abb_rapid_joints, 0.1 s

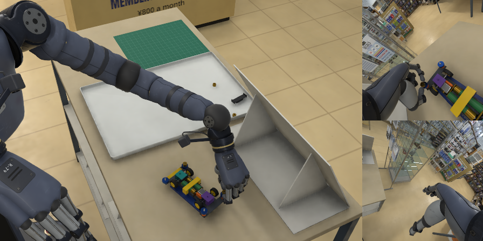R joints 112 52 -75 118 84 -97 65, 472 -189 468, 0 0 -100, 100 0 0, 96, tips 15 -12 123, 21 106 124, 4 106 125, -13 107 122, -28 104 102. L joints 32 35 -28 77 61 -62 -31, 604 265 44, 0 0 -100, -75 66 0, 4, tips 11 -33 106, 24 -60 107, 6 -44 73, -10 -42 64, -22 -40 59. Torso joints 735. Base. Camera 789 -417 1010, -30 65 -70, 91 42 0
T_ROB_R: MoveAbsJ [112.3,52.0,-74.9,118.1,83.7,-97.3,64.5], vmax, fine, tool0;
T_ROB_R: g_MoveTo 96.0;
T_ROB_R: Set_thumb [14.9,-12.1,123.1];
T_ROB_R: Set_index [21.1,105.7,124.2];
T_ROB_R: Set_middle [3.9,106.3,125.3];
T_ROB_R: Set_ring [-12.5,106.7,121.6];
T_ROB_R: Set_little [-28.1,104.4,102.2];
T_ROB_L: MoveAbsJ [31.8,35.0,-27.8,76.9,60.6,-61.7,-30.9], vmax, fine, tool0;
T_ROB_L: g_MoveTo 4.1;
T_ROB_L: Set_thumb [11.2,-33.0,106.0];
T_ROB_L: Set_index [24.3,-60.4,107.5];
T_ROB_L: Set_middle [6.3,-43.8,72.5];
T_ROB_L: Set_ring [-9.8,-41.8,64.1];
T_ROB_L: Set_little [-21.8,-40.3,58.5];
Set_torso [735.2];
Set_base [0.0,0.0,0.0];

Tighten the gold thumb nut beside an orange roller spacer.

T_ROB_R: Set_thumb [14.9,-12.0,123.1];
T_ROB_L: g_MoveTo 6.4;
T_ROB_L: Set_thumb [19.2,-32.5,106.0];
T_ROB_L: Set_index [18.2,-60.9,107.5];
T_ROB_L: Set_middle [6.3,-43.8,71.8];
T_ROB_L: Set_ring [-9.8,-42.0,63.3];
T_ROB_L: Set_little [-21.6,-40.4,58.6];
Set_base [0.1,0.2,0.0];
